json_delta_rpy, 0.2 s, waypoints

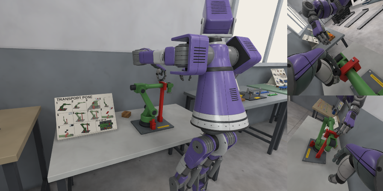R 454 -234 391, -2 -3 -100, 42 91 -3, 41, tips 15 19 124, 24 75 125, 6 75 126, -10 40 66. L 508 -4 391, 0 -1 -100, 15 99 -1, 20, tips 13 -30 124, 23 -66 125, 5 -63 125, -10 -43 56. Base. Camera -552 679 614, 86 -43 -29, -43 -90 4

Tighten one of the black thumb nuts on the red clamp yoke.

{"right": {"position": {"x": -0.5, "y": 0.2, "z": 0.6}, "rotation": {"roll": 0.3, "pitch": -0.2, "yaw": 0.2}, "thumb": {"thumb_x": -0.1, "thumb_y": 0.3, "thumb_z": 0.0}, "index": {"index_x": 0.0, "index_y": 0.1, "index_z": 0.0}, "middle": {"middle_x": 0.0, "middle_y": 0.1, "middle_z": 0.0}, "ring": {"ring_x": 0.0, "ring_y": 0.2, "ring_z": -0.5}}, "left": {"position": {"x": -2.0, "y": 0.7, "z": -0.1}, "rotation": {"roll": 0.3, "pitch": 0.0, "yaw": 3.4}, "grip": 0.22, "thumb": {"thumb_x": 0.0, "thumb_y": 1.1, "thumb_z": 0.0}, "index": {"index_x": 0.0, "index_y": -1.5, "index_z": -0.1}, "middle": {"middle_x": 0.0, "middle_y": -1.5, "middle_z": 0.0}, "ring": {"ring_x": 0.0, "ring_y": 0.8, "ring_z": 0.5}}, "base": {"forward": -0.6, "left": 0.2, "turn_left": 0.0}}
